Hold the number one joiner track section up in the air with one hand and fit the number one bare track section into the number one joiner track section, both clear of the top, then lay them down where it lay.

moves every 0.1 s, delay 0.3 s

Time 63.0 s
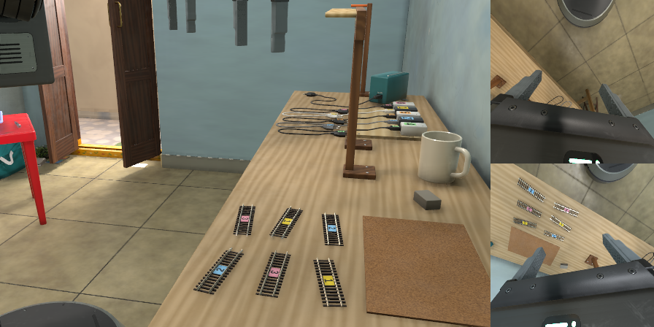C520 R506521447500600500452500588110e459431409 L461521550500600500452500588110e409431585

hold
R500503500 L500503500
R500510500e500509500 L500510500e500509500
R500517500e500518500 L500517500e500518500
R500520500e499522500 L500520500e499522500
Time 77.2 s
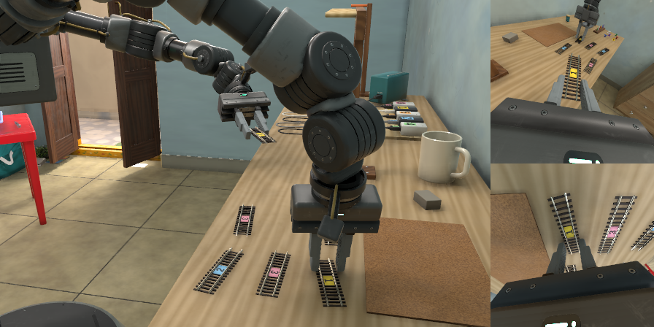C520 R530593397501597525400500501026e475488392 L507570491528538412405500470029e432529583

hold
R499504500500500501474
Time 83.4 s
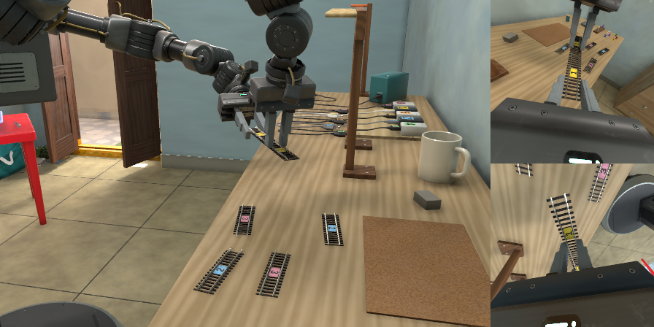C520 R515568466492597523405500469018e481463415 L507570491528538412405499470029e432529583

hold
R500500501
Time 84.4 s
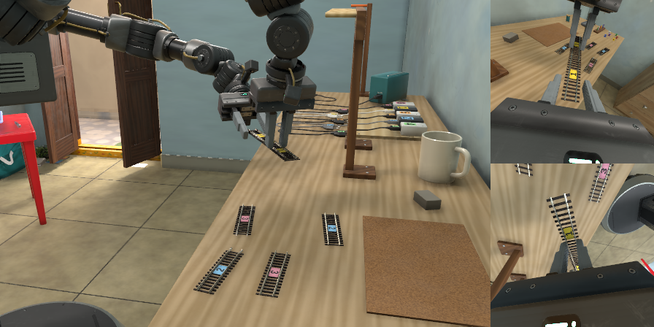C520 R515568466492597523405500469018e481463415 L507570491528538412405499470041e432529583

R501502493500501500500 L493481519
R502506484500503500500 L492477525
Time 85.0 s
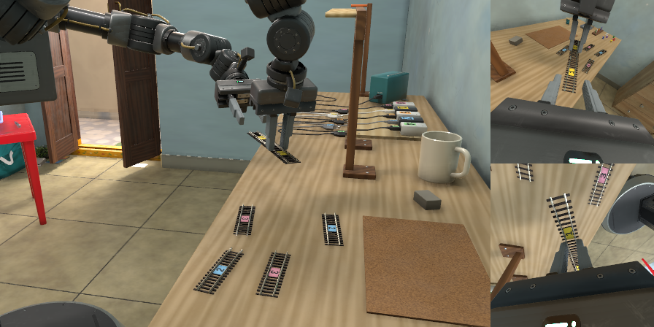C520 R516570461493597523404500471018e480464412 L504561500528538412405500469041e430524596

R506515459500507499500
R506515459500507500500
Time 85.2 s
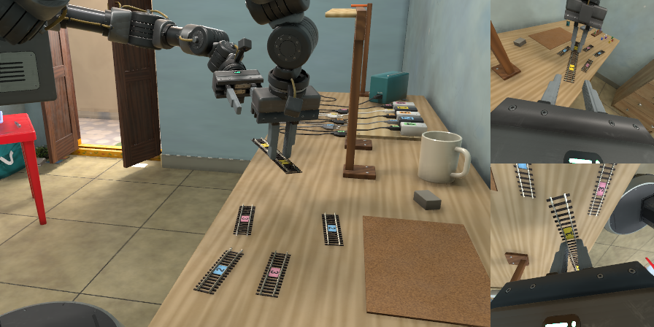C520 R517573454494597524403499476018e478467407 L503558504528538412405500469041e429523600

R506515459500507500500
R507515459500507500500
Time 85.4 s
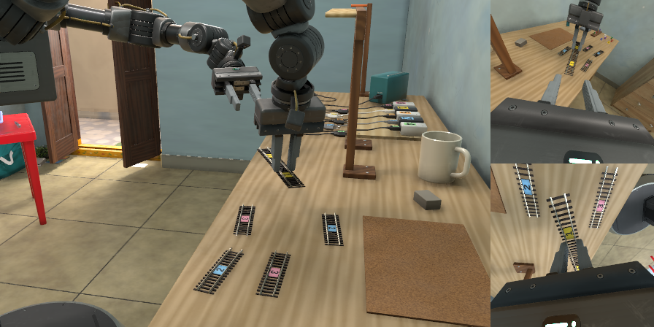C520 R519576445495597524402500481018e476470402 L503558505528538412405500469041e429523600

R506515460500507500500
R505516465500506500500
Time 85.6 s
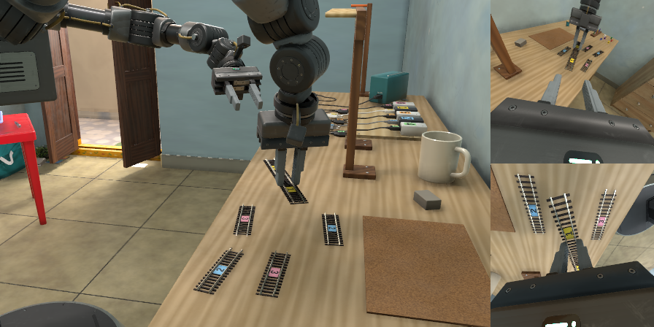C520 R520579437496597525401500486018e475473397 L503558505528538412405499470041e429523600

R504516471499505499500
R503517480499504500500
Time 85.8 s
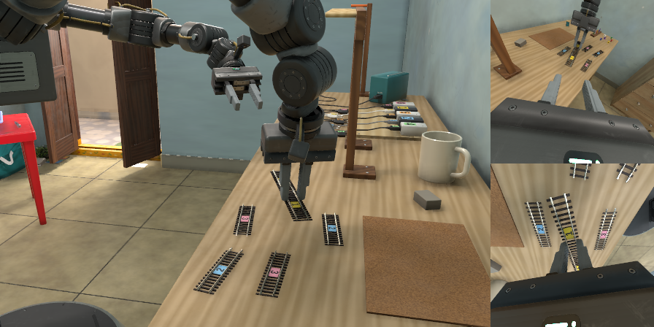C520 R521582428498597525400500491018e473476394 L503558505528538412405499470041e429523600

R502516489500502500500
R501514496
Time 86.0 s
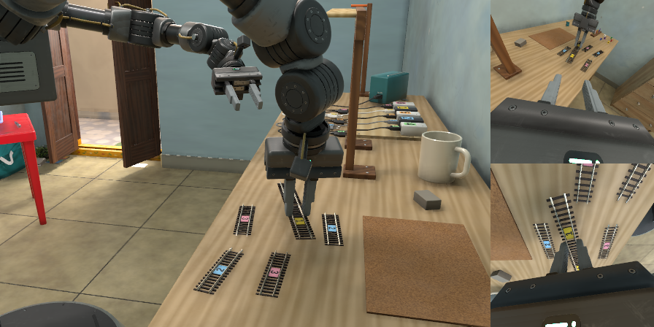C520 R523587419499597525400500496018e473479392 L503558504528538412405499470041e429523600

R500511499
R499507500
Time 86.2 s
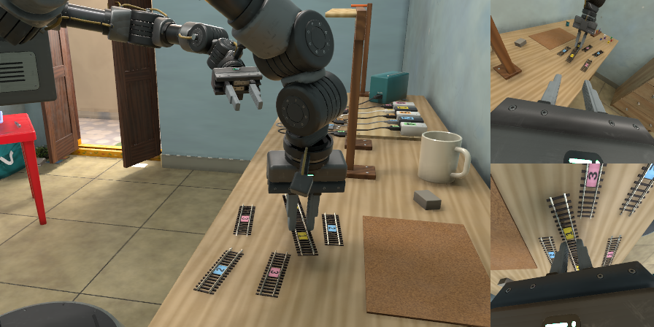C520 R523589417499597525400500497018e473482392 L503558504528538412405499470041e429523600

R500504501
hold
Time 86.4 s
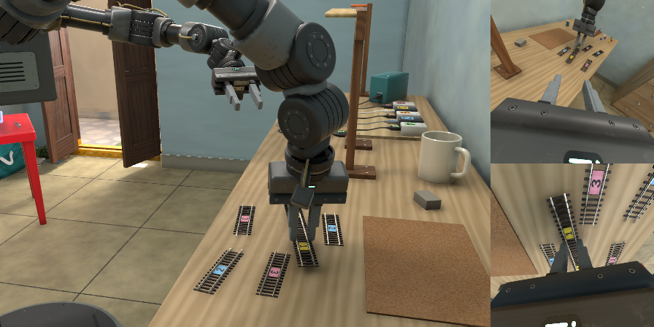C520 R523592416499597525400500498017e474483392 L503558505528538412405499470041e429523600

hold
hold
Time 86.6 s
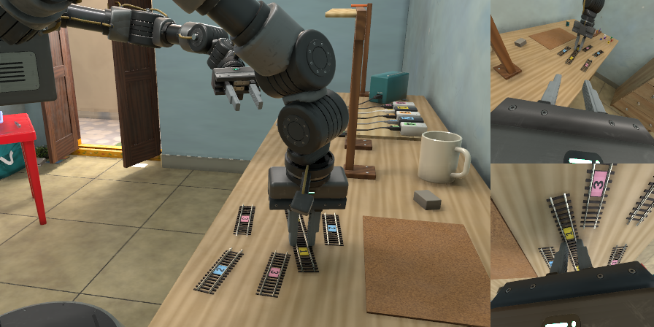C520 R523593416500597525400500498018e474484392 L503558505528538412405499470041e429523600

hold
R499501500500500500510
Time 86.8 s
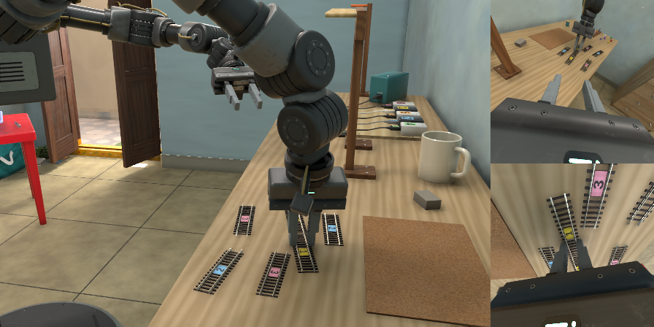C520 R523593416500597525400500498018e474484392 L503558505528538412405500470041e429523600

R499501500500500500508
hold
hold
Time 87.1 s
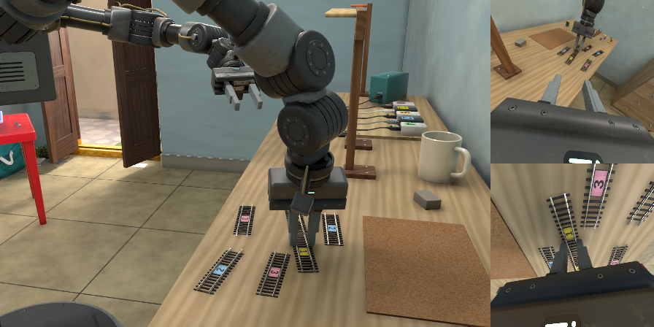C520 R523593416500597525400500498027e474484392 L503558505528538412405499470041e429523600

hold
R500498500
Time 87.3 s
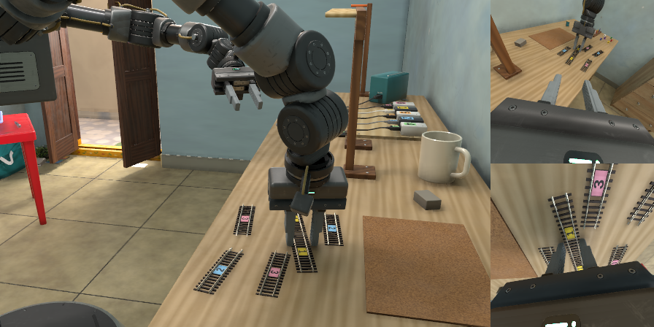C520 R523593417500597525400500498026e474484392 L503558505528538412405499470041e429523600

R500493499
R500482496
R500471491
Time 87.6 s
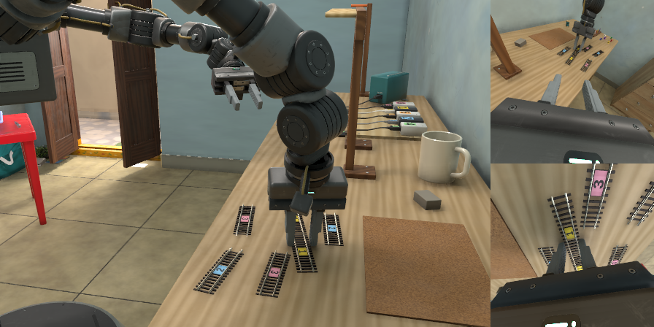C520 R523593416500597525400500498026e474484392 L503558505528538412405499470041e429523600

R500463485
R500461482
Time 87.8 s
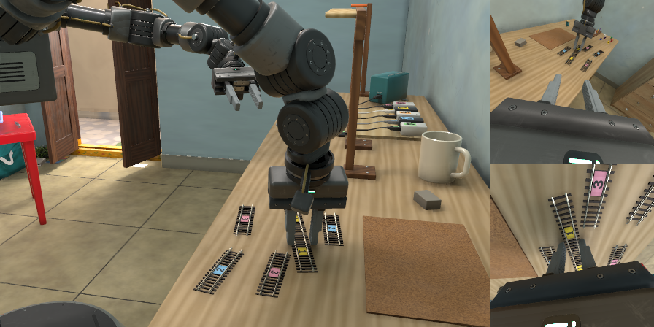C520 R523590416500597525400500498026e473482391 L503558505528538412405499470041e429523600

R500468484
R500478489
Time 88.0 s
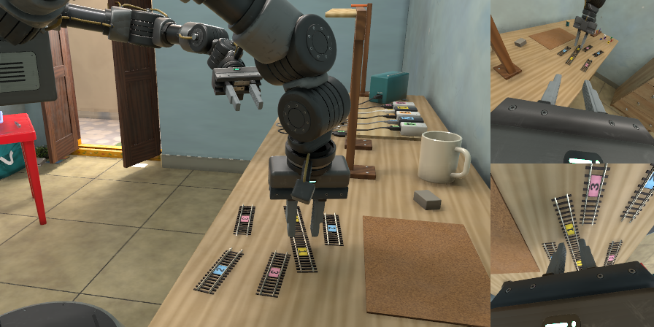C520 R523582413500597525400500498026e470478389 L503558505528538412405499470041e429523600

R500489495
R500496498
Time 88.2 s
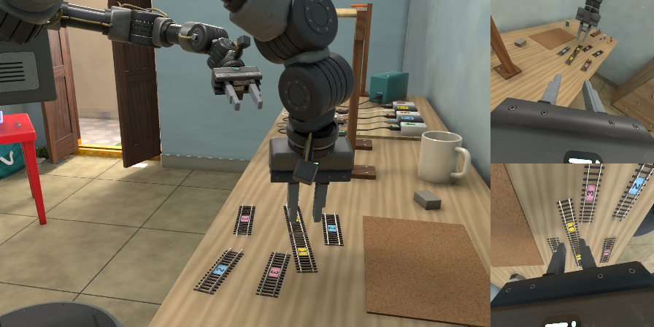C520 R523576410500597525400501498026e467474388 L503558505528538412405499470041e429523600

hold
hold
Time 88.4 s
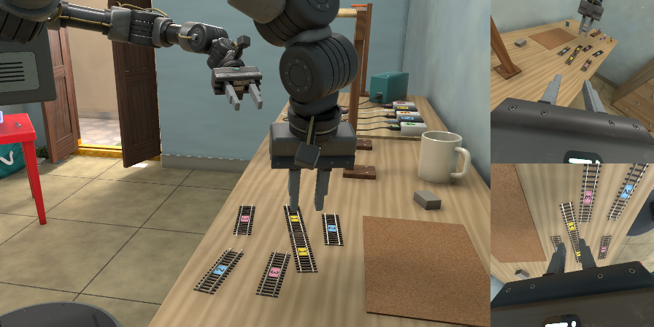C520 R523573408500597525400500498026e466473388 L503558505528538412405499470041e429523600

hold
hold
